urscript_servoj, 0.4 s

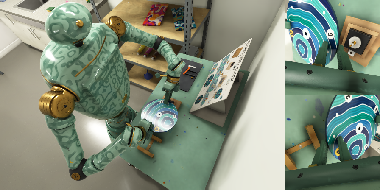R joints 18 36 -29 128 94 -103 94, 349 -112 104, 9 56 -82, 15 81 57, 24. L joints 40 36 -49 113 105 -97 76, 379 69 106, -10 -57 -82, 14 80 -58, 23. Torso joints 395. Base. Camera 571 -381 903, -35 46 -82, 91 38 -18
servoj([0.3207, 0.6342, -0.4994, 2.2390, 1.6386, -1.8060, 1.6433]) # right
rq_move(199) # right
servoj([0.7047, 0.6206, -0.8468, 1.9659, 1.8395, -1.6931, 1.3340]) # left
rq_move(203) # left
set_torso([0.395])
set_base([0.000, 0.000, 0.0000])

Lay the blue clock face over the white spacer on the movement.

servoj([0.4477, 0.4044, -0.6939, 2.1558, 1.4918, -1.8791, 1.8022]) # right
rq_move(206) # right
servoj([0.6290, 0.8247, -0.7223, 1.9610, 1.9829, -1.6790, 1.1362]) # left
rq_move(210) # left
set_base([0.000, 0.000, 0.0001])
